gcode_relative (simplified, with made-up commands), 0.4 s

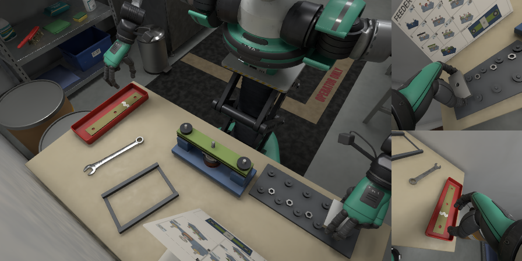R 402 -338 954, -1 1 -100, 98 -20 -1, 54, tips 15 12 125, 24 81 125, 7 81 125, -10 40 66, -22 39 60. L 409 437 907, 0 0 -100, -100 0 0, 76, tips 16 -4 125, 24 -97 127, 6 -94 125, -9 -40 59, -21 -40 53. Base. Camera 772 282 1542, -46 -38 -80, -60 80 -3

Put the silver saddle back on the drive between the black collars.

T1 G91 G1 X0.0 Y0.0 Z0.0 A0.0 B0.0 C0.0 S53.7
T2 G91 G1 X10.3 Y-80.4 Z37.5 A0.0 B0.0 C0.0 S61.5
T2 M100 (ring) -0.4 -0.8 -1.0
T2 M100 (little) -0.4 -0.9 -1.1
